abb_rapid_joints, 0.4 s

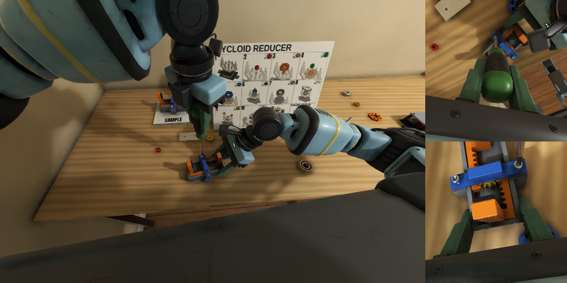R joints 88 46 -75 119 87 -60 147, 404 -64 22, -8 61 -79, 99 14 0, 56. L joints 128 10 -80 97 100 -100 -141, 434 -17 211, -1 1 -100, -76 -65 0, 29. Torso joints 376. Base. Camera 196 -11 466, 56 -9 -82, -16 -99 0
T_ROB_R: MoveAbsJ [87.7,45.6,-74.9,119.1,86.6,-60.2,147.5], vmax, fine, tool0;
T_ROB_R: g_MoveTo 55.8;
T_ROB_L: MoveAbsJ [127.9,10.4,-80.4,97.1,100.5,-100.2,-141.4], vmax, fine, tool0;
T_ROB_L: g_MoveTo 28.9;
Set_torso [375.9];
Set_base [0.0,0.0,0.0];

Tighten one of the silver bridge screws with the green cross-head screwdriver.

T_ROB_R: MoveAbsJ [88.0,45.6,-74.8,119.2,86.7,-60.4,147.7], vmax, fine, tool0;
T_ROB_R: g_MoveTo 45.8;
T_ROB_L: MoveAbsJ [131.2,10.8,-83.7,96.9,103.0,-97.4,-89.7], vmax, fine, tool0;
T_ROB_L: g_MoveTo 0.0;
Set_torso [374.3];
Set_base [0.1,-0.1,0.0];
